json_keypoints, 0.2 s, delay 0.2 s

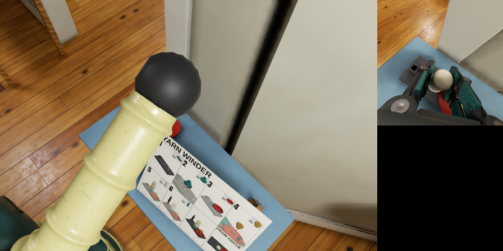R 749 -1 88, 60 10 -79, 17 -99 1, 33. Camera 298 -434 1167, 38 24 -89, 59 -80 4
{"arm": {"points": [676.5, -12.8, 182.6, 744.4, 25.0, 87.5, 753.5, -27.2, 87.9]}}

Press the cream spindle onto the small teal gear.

{"arm": {"points": [677.4, -12.9, 186.8, 746.2, 17.3, 91.4, 752.6, -19.9, 91.7]}}
